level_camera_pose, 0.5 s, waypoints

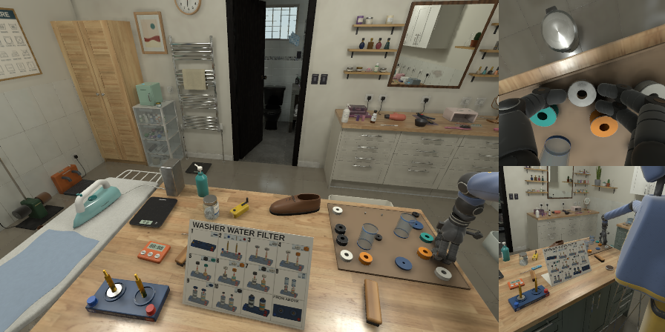R 797 812 639, 0 100 0, -53 0 -85, 47, tips 0 -36 159, 15 34 161, -15 34 160. Base. Camera 828, 0 51 86, 100 1 0
R699703410500600500447500415047t500500500i500500500m500500500 B500500500

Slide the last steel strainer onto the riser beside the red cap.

R699703410500600500447500415022t500508500i500491500m500491500
